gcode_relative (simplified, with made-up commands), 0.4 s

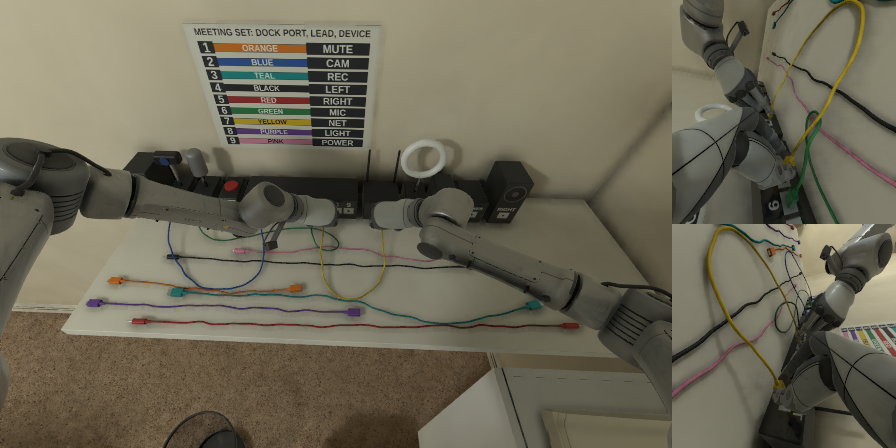R 690 -126 43, 64 -2 -77, 5 100 1, 3, tips 16 38 134, 17 64 136, 7 48 68, -11 47 60. L 698 31 44, 64 -4 -77, 5 100 -1, 3, tips 16 -37 135, 17 -64 136, 7 -49 67, -11 -47 59. Base. Head 0 47. Camera 137 -1 634, 68 0 -73, 0 -100 0

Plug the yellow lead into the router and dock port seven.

T1 G91 G1 X7.2 Y0.3 Z0.2 A1.1 B0.0 C0.0 S0.0
T2 G91 G1 X7.1 Y0.8 Z0.4 A-1.0 B-0.5 C0.2 S0.0
T2 M100 (thumb) 0.9 -0.3 0.2
T2 M100 (index) 0.9 -0.2 0.0
T2 M100 (middle) 0.1 0.0 1.2
T2 M100 (ring) 0.0 0.0 1.1
